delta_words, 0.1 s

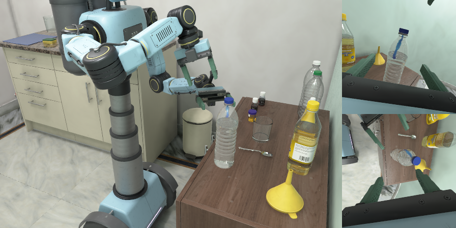R 98 360 923, 33 94 -8, 92 -34 -19, 79. L 172 501 1005, 18 1 -98, -98 0 -18, 110. Camera 1505, -1 47 88, 100 2 0

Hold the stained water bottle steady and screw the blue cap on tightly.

done
